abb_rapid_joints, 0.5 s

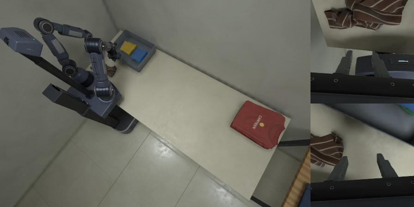R joints -39 43 -9 109 -15 36 18, 388 4 176, 3 5 -100, 45 -89 -3, 60. L joints -27 22 -29 122 -10 62 8, 277 216 226, -41 0 -91, 0 -100 0, 40. Torso joints 589. Base. Camera -4 -892 1341, 18 27 -94, 56 -82 -13
T_ROB_R: MoveAbsJ [-38.8,43.5,-9.5,109.3,-15.1,36.1,17.5], vmax, fine, tool0;
T_ROB_R: g_MoveTo 60.2;
T_ROB_L: MoveAbsJ [-26.6,22.3,-28.9,122.4,-9.9,62.2,8.1], vmax, fine, tool0;
T_ROB_L: g_MoveTo 39.9;
Set_torso [589.4];
Set_base [0.0,0.0,0.0];

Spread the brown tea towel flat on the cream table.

T_ROB_R: MoveAbsJ [-37.4,45.8,-3.8,111.8,-21.3,31.4,4.9], vmax, fine, tool0;
